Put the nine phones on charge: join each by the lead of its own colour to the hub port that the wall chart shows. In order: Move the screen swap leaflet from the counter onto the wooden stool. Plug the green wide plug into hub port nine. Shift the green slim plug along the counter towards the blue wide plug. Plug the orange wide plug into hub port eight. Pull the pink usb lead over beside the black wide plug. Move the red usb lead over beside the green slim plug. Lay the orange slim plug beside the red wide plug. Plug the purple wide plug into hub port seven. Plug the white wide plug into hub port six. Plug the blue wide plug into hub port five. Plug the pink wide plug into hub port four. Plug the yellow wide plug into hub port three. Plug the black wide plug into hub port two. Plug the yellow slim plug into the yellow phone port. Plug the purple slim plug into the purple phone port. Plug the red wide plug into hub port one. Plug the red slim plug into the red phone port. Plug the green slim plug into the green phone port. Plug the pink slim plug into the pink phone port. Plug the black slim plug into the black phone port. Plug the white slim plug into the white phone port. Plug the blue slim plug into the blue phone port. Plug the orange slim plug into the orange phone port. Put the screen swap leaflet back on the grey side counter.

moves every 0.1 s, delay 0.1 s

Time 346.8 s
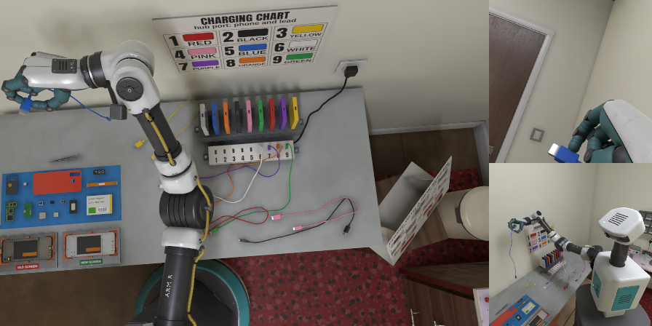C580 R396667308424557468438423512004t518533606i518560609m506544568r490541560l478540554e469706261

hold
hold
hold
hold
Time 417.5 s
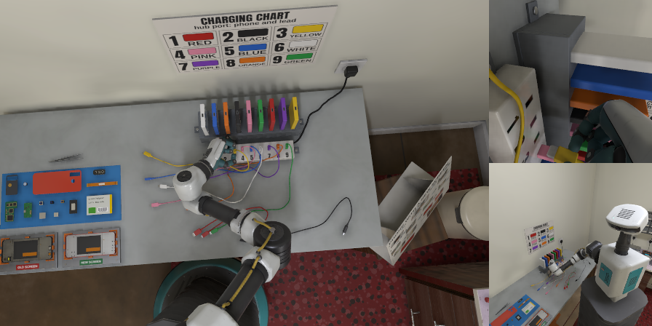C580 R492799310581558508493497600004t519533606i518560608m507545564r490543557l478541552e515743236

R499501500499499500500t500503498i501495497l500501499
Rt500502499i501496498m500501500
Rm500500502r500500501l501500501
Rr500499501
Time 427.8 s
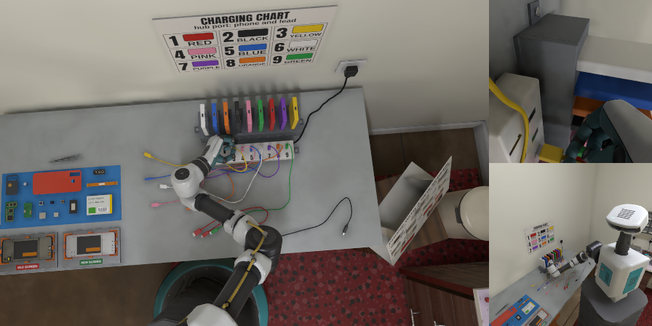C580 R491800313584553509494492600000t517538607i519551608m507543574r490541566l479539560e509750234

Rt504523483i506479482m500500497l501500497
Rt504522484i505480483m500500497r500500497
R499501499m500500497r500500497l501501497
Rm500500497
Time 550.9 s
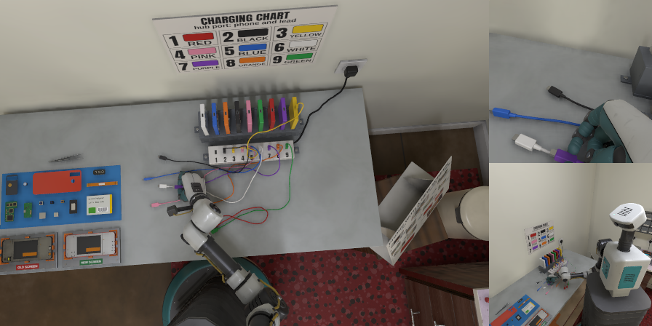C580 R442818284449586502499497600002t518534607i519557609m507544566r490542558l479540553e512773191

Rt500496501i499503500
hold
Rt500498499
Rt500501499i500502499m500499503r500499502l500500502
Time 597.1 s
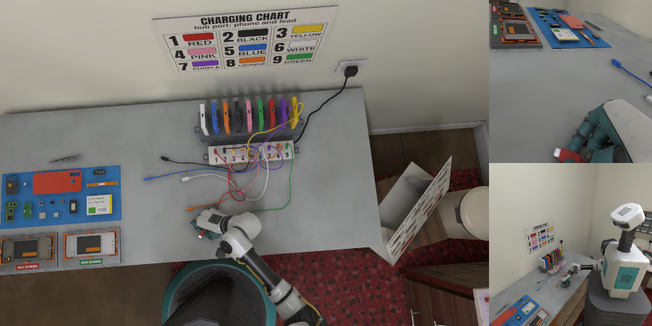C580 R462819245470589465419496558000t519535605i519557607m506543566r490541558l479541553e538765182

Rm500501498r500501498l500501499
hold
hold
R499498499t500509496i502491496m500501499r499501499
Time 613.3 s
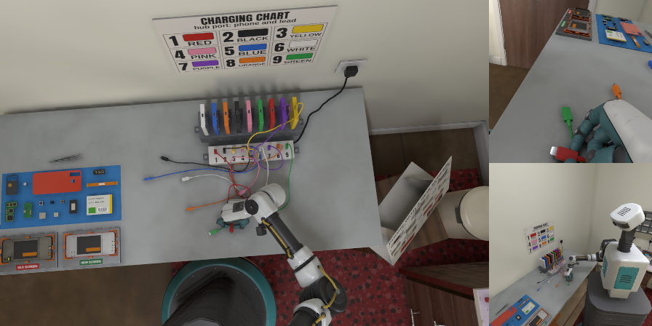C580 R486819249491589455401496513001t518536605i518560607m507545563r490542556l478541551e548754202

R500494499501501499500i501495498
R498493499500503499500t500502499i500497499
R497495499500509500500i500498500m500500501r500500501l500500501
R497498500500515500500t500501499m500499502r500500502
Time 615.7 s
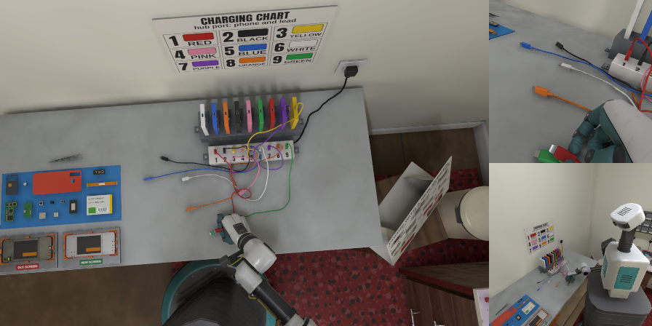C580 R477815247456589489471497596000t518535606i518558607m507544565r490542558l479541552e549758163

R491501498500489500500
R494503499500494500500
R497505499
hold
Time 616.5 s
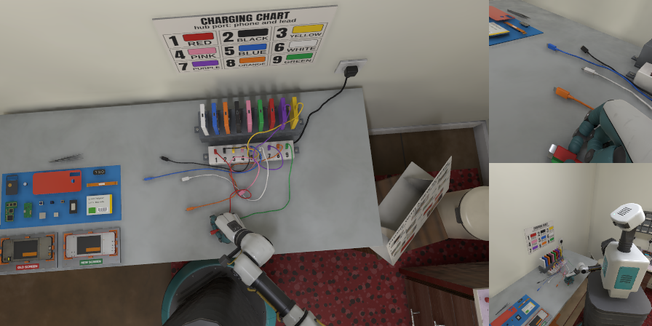C580 R473816246458589482456497590001t518536606i518558607m507544566r490542558l478541553e548759167

hold
R500503499m500500498l500501499
R500504499t500504499i501496499m500500499
R499505500t500503499i500497499
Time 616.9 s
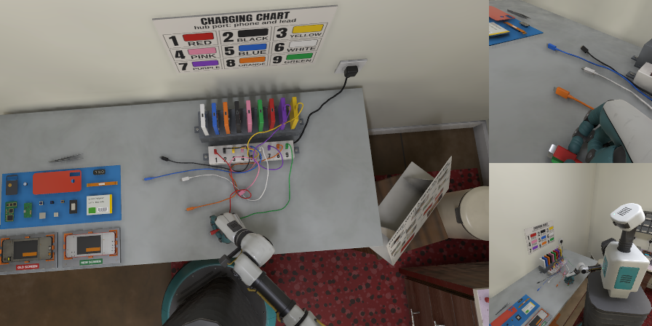C580 R473816246458589482456497590001t518536606i519558607m507545563r490543557l478542551e548759167

Rm500500501r500500501l501500501
R499506499m500500502r500499501l501499501
R499507499t500502500m500499503r500499502l501499502
R499507499t499502500
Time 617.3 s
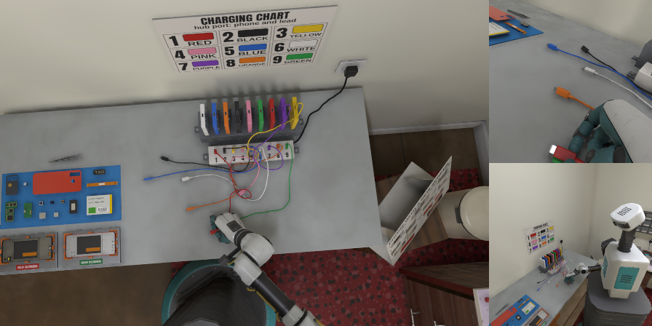C580 R473817246458589483456497590001t518536605i518559608m507545564r490542558l478541552e548759167

R499507499t499501501
Rm500500501r500500501l500500501
Rm500500501
hold
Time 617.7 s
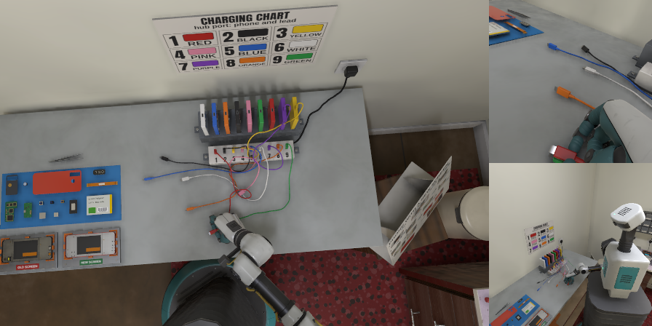C580 R472817246458589483456497590001t519536605i518559608m507544566r490542559l478541554e547760167

Rm500500501
R500506499499499499500i500498499
R499505498t500500501i500499500m500500499
R498505498t500498500i500502500m500500499
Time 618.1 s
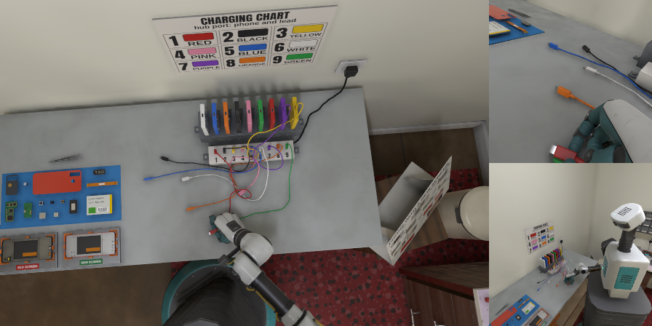C580 R472817246458589482455497589001t519536605i518559608m507544567r490542559l478541554e547760167

R497504498t500498500
R497503498
hold
hold
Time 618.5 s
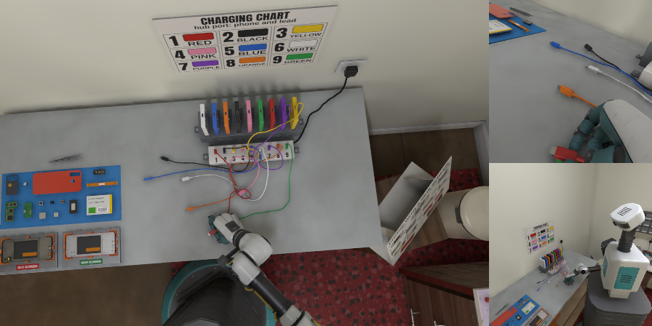C580 R472818245459589482455498589003t519535604i518561608m507544566r490542559l478541554e546761167

Rt499502503i500495500m500500508r500498507l501498506
hold
Rt499499501i500499499r500499505
Rt499504498i501495496m499500500r500500499l500500499
Rt500508496i502491494m500500497r500500497l501500497
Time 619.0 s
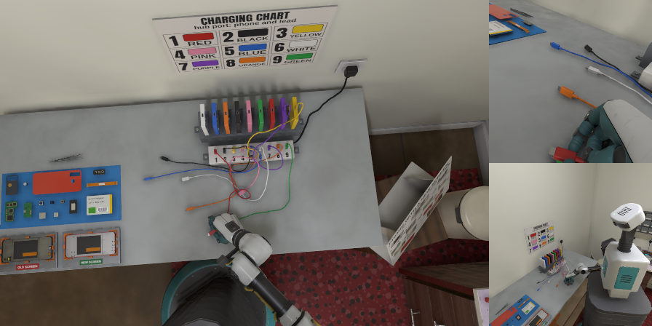C580 R472817245458589482455497589001t519536605i518560609m507544574r490540566l479539560e546760167

Rt500510496i502489494
Ri502489494m500500497r500500497l501501497
Rt500510496m500500497r500500497
Ri502489494m500500497l500500498
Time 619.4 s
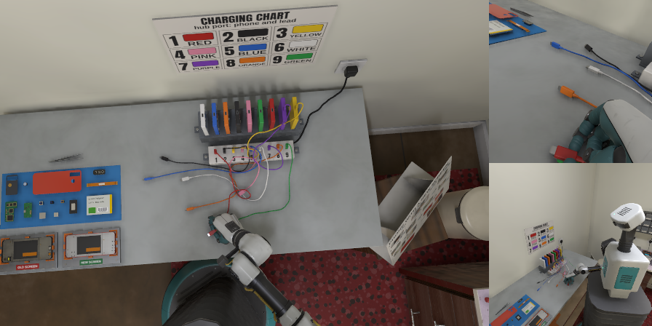C580 R471818245458589482455497589000t518536604i518559607m507544571r490540563l479539556e546761167

Rm500500497r500500497l500500498
hold
Rm500500497r500501497l500501498
hold
hold
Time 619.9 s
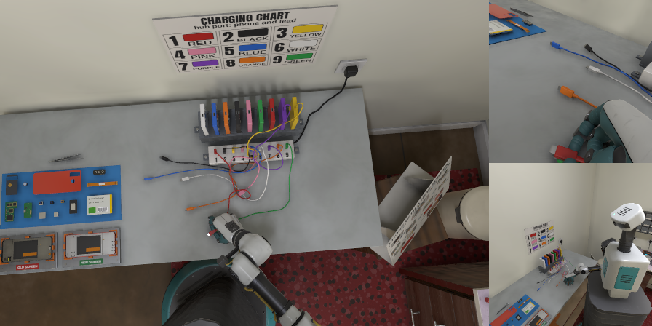C580 R471818245458589482455497589000t518537605i518559607m507544566r490540558l479540553e546761167

R500500500m500501498r500501499l500501499
R499496499
R499491499t501509496i502490495m500501498r500501499l500501499
R499487500t501505498i501494498l500501499
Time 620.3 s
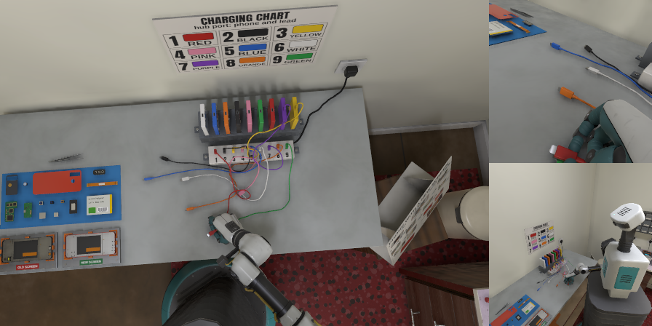C580 R472816245459589481455498589000t517537605i518558607m507545563r490541557l478541552e546760167

R499485500t501504498i501496498r499501499
R499485500
R499490500r500501499
hold
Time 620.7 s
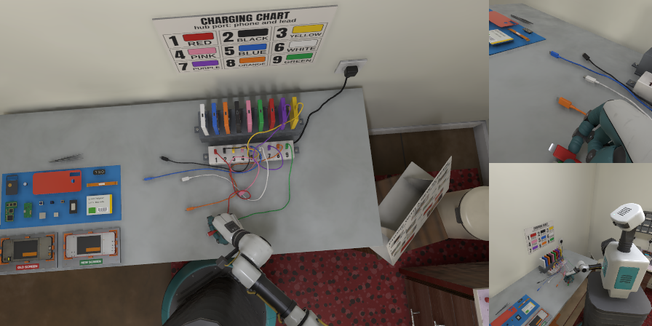C580 R472809245459589482455498589001t518536606i519558607m507545562r490542556l478542551e551757169

hold
hold
hold
R503506502500501500500i500497499
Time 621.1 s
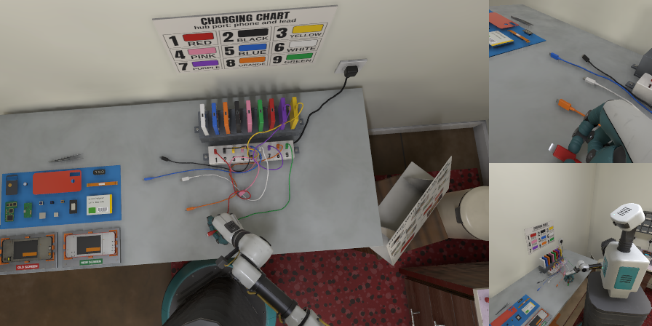C580 R472809245459589482455498589001t518536606i519558607m507545562r490543556l478542551e551757169

R507512503t501504498i500498500
R509514503500501500500
R508513504500501500500m500500501r500500501
R505511503t500503498i500498499l501499501
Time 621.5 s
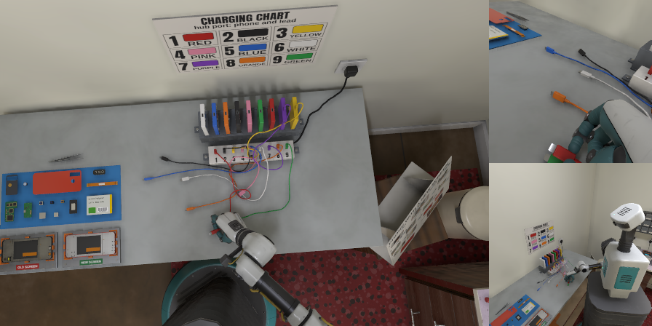C580 R475813246458589482456498590001t518536606i518558608m507545562r490543556l478542551e552756169

R503509501i500499499m500500502
R500507500r500500501l501499501
R499506500t500502499i500499500
Rt500501500i500499500m500500499
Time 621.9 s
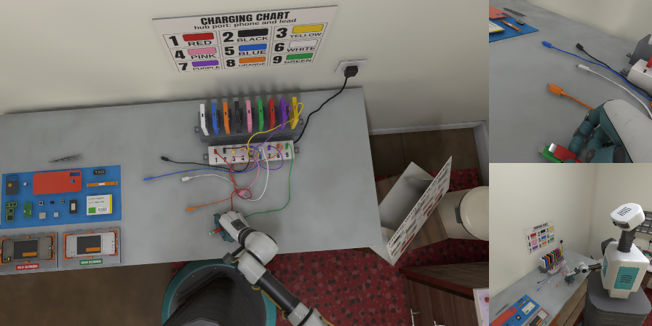C580 R476817247458589482457498590001t518536606i518559607m507545564r490543557l479541552e552756170

Rt500499500i500501500r500500499l500501499
Rt500496501i500503500
hold
Rt500498500
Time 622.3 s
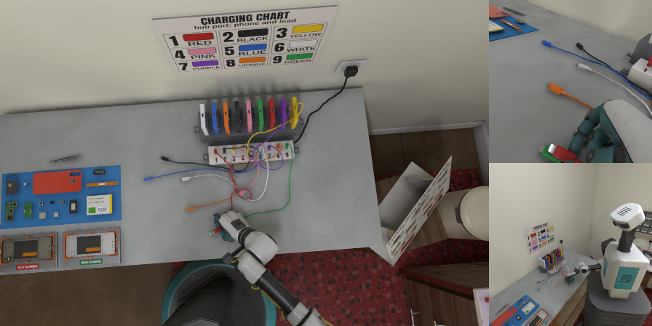C580 R476817247458589482457498590004t518534606i518561608m507545563r490542556l478542551e551757169

Rt500499500m500499505r500499504l500500503
R497502499m500500506l500499503
R495504498500500501500m500500506l501498506
R494505498500500502500m500500506r500499506l500499503
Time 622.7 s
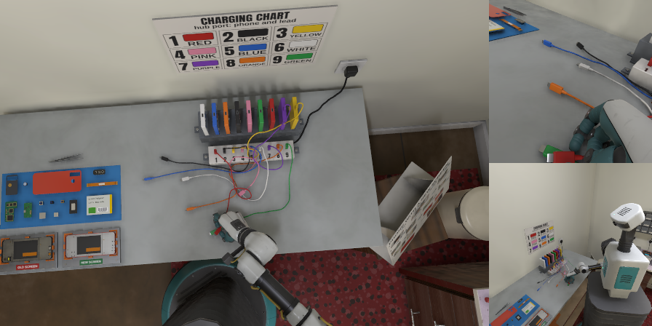C580 R475818247458589482457498590006t518532606i518562608m507544569r491541560l478541554e550758169

R495504498l500500503
R497502499500499501500r500499503l500500502
Rr499500501
R499501500
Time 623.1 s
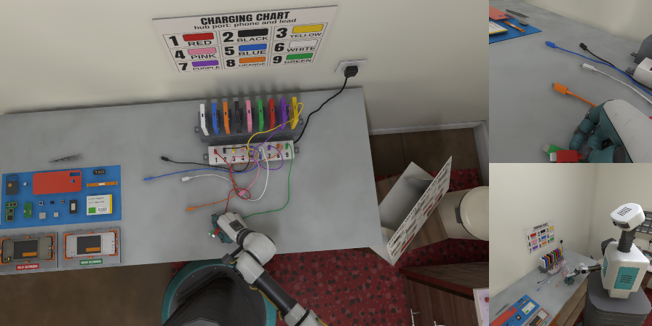C580 R474818246456588482456497590006t518532606i518562608m507544573r491540565l478540558e549758168

Rl500499501
R499501500500499499500
R498502500500494499500
R497503499500488500500
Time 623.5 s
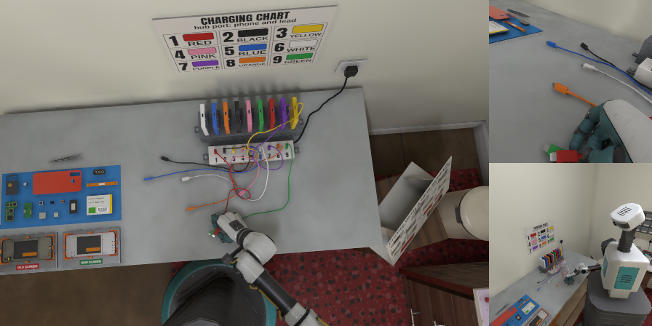C580 R474818246457588481455497589006t518532606i518562608m507544573r490540565l478539559e549758168

R497503499500486500500
R498503499500488499500
R498503499500493499500t499499501
R499503499
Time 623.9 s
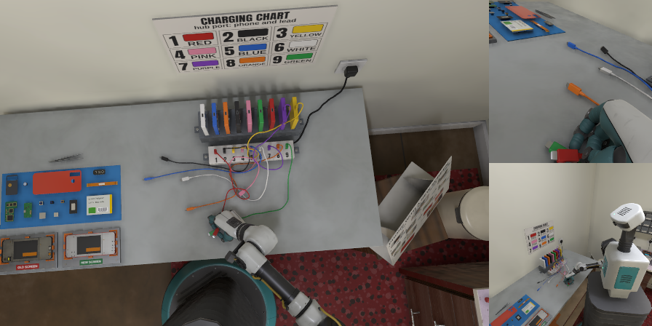C580 R473819246461589474440497580006t518532606i518562608m507544573r490540565l478539559e551757175

hold
Rt499504501i500495500m500500501r500500501l501500501
hold
Rt499502501i499500500
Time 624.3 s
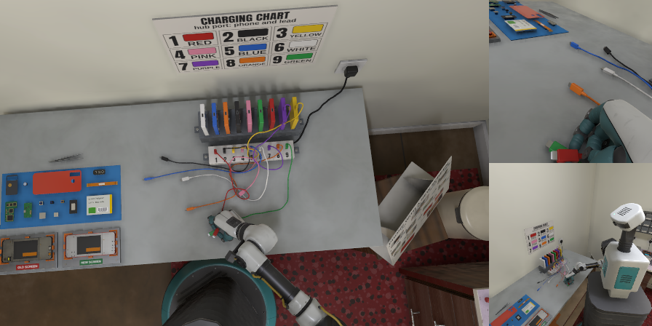C580 R473819245462589473439497579004t518533606i518560608m507544574r490540566l479539559e551757176

Rt500504498i501496497r500500499l500500499
Rt500509496i502492495m500500497r500500497l500500497
Rt501512494i503488494
Rm500500497r500500497l501501497
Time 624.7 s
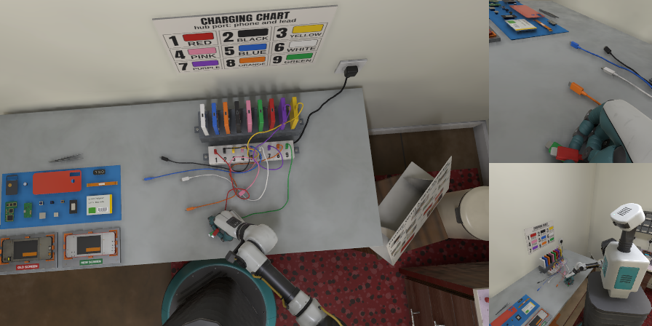C580 R473819245462589473439498579001t519535605i519559607m507544572r490540564l479539557e551757176

Rm500500497r500500497
Ri500489494m500500497l501501498
Rt500511495m500500497r500500497l500500498
Rm500500497l500500498
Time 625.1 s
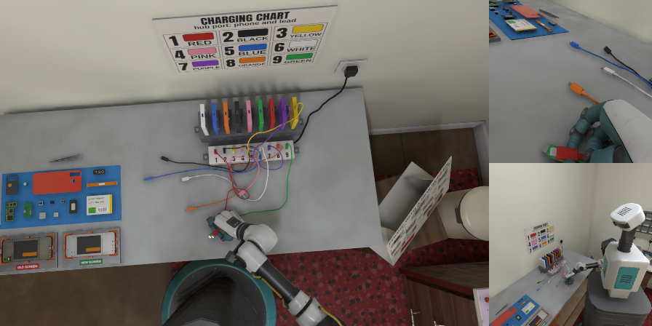C580 R473819245462589473439497579000t519536605i521559608m507544569r490540561l479540555e551757176

Ri500488494m500500497r500501497l500500498
hold
Rm500500497r500501498l500501498
R499502500
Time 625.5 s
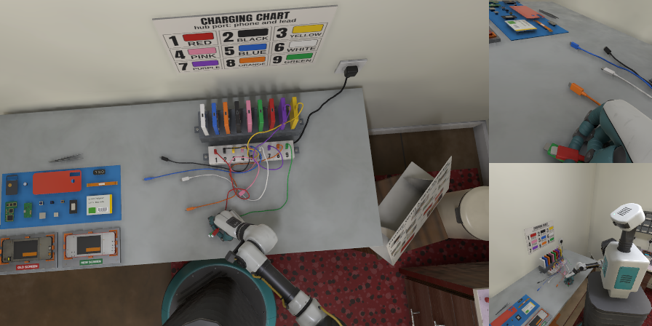C580 R473819245462588474439497579000t518536606i518559608m507544565r490541558l478540553e551757176

R499499500
R499495500m500501499r500501499l500501499
R499492500t500509495i502490494
R499492500t500506497i501493496m500501499r500501499
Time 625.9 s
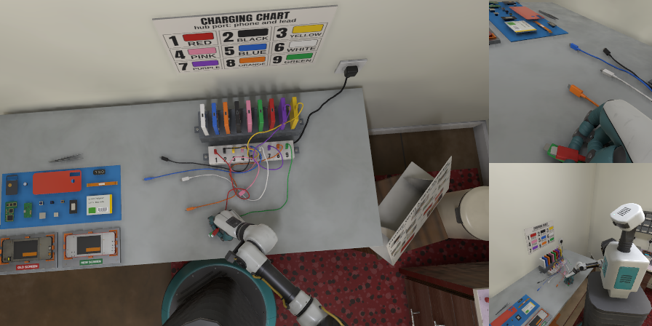C580 R473817246462589474439497579001t518536606i518558608m507545563r490542557l478542551e552756176

R499496499t500504498i501495497r500501499
R499499499
Rt500505498
hold
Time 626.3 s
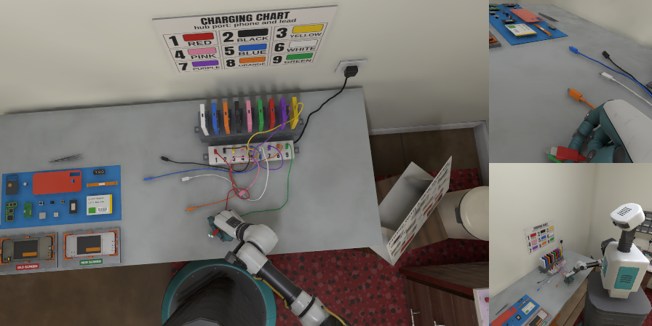C580 R473815245462589474439497579002t518535606i518559608m507545562r490543556l478542551e553755177

hold
R499494500
R499486500
R500477500
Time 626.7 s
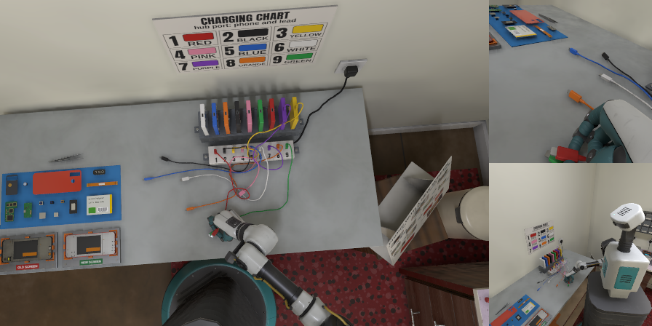C580 R473812245462589474439497579002t518535606i518559608m507545562r490543556l478542551e555753178

R500472501501500500500
R499473505509503497500
R499476511517507493500
R502475519522511489500t500506497i501494497
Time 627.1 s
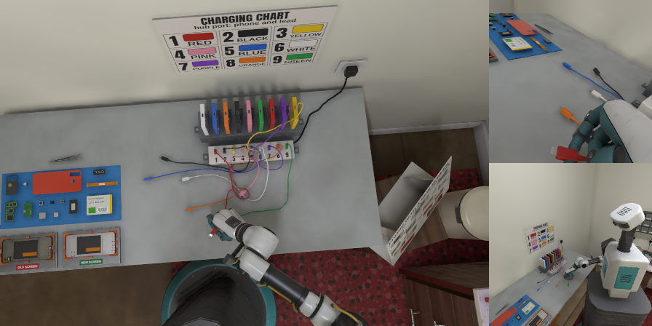C580 R474802247464592482441492581002t518535606i518559608m507545562r490543556l478542551e561748180

R506475528524514485500t501508496i502493496
R511474536523518481500t501509495i502491495
R515473541521521478500t501510495i502490495
R517472543518523476500t501511494i502489494
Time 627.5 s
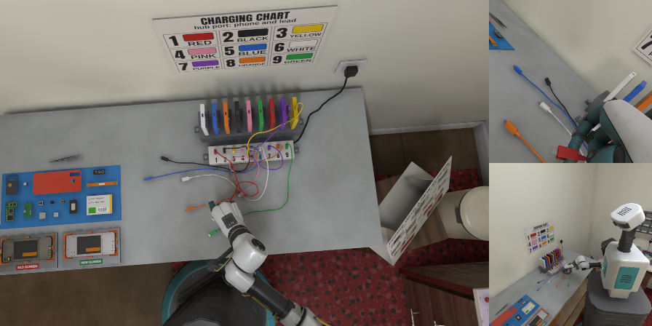C580 R478791261486597519456477587001t518536605i519558607m507545562r490543556l478542551e549758170

R517472543516523475500
R516471543515524474500i501489494
R515471542514524474500t501511495
R511472537513523473500
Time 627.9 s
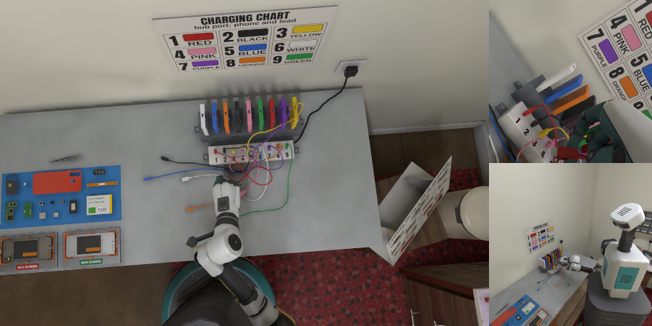C580 R488778280529588537477468592000t518536605i520558608m507545562r490543556l478542551e521772174

R507474532513523472500
R502479525512522473500
R500483522512521473500
R509489528509514480500t501510495
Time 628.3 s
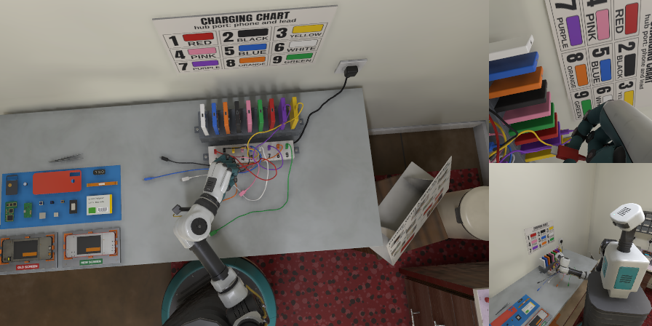C580 R493767292571562534493458591000t518536605i519558608m507545562r490543556l478542551e499774187

R522493539505506490500t501508497i501491496
R532495547502502497500i501492496
R535496549t501505498i501494497
R535497548t501507497i501492496
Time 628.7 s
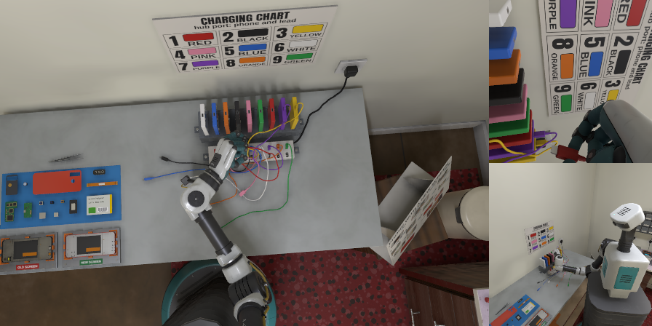C580 R503763309582549530496453588001t518536606i519558608m507545562r490543556l478542551e501770203

R536497546t501509496i501491495
R540498542t501510495i502490494
R542501538t500511494i502489494
R529508531493499500500i502488493
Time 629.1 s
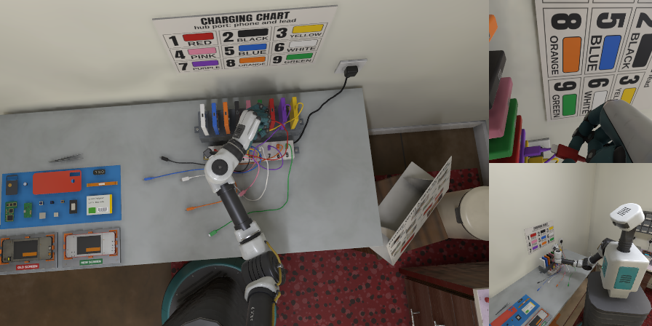C580 R523762330582549530496453588000t519536606i519558608m507545562r490543556l478542551e512760220

R511515524484499499500t501511494
R498516517482499499500
R496513512486499499500
R498508506492499500500
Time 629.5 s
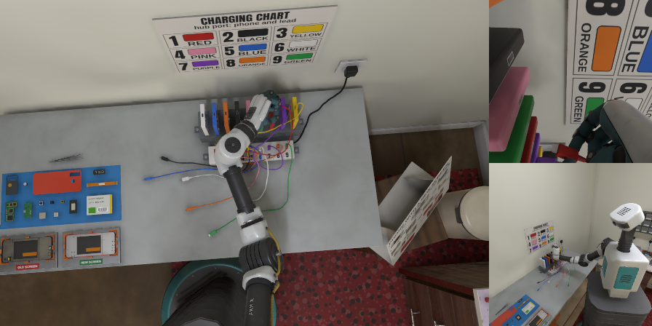C580 R526768337583553520495471596000t519536605i518558608m507545562r490543556l478542551e508755227

Rt500508496i502491495
R499501499t499504498i501495497
hold
R499500499500500499500
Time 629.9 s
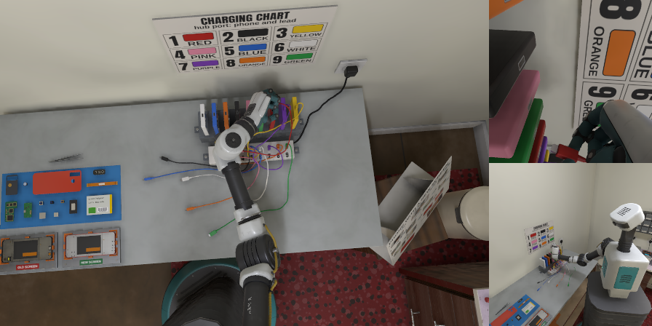C580 R526769339582554518495476597001t519536606i518558608m507545562r490543556l478542551e506753229

R498500499499500494500t500505498
R497502498498500487500
R495503498497500479500
R494505497497499474500
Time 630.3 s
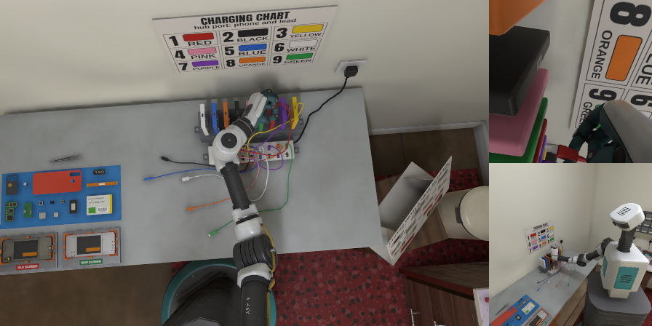C580 R525769338589543516492479597001t519535606i518558608m507545562r490543556l478542551e504753230

R495504497497499478500
R497504498498500486500
R499502499499500493500
hold
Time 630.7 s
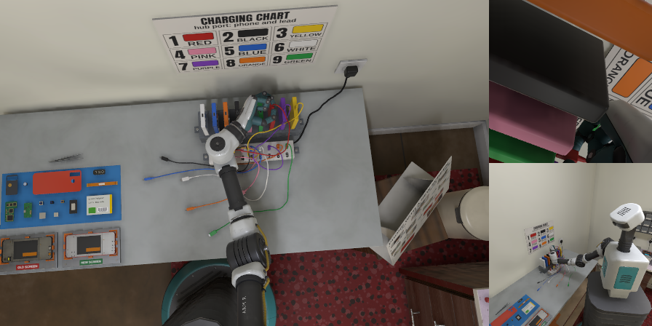C580 R524770338597518516487486598001t519535606i518558608m507545562r490543556l478542551e500753231

hold
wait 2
R500499498
hold
hold
